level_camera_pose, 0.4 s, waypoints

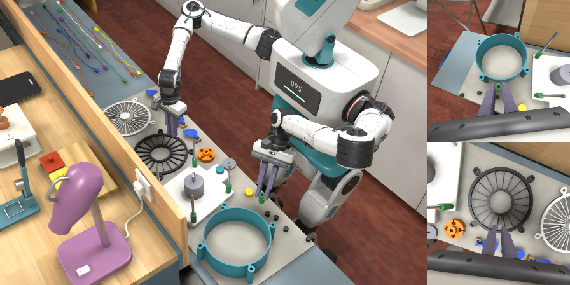R -152 1202 1203, -1 100 0, -75 0 67, 14. L 164 1130 852, -20 88 -42, -89 2 46, 18. Base. Camera 1272, 0 72 69, 100 -1 0
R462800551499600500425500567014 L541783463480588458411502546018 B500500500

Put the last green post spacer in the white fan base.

R463801551500600500424500565014 L508770476466590473436500577010
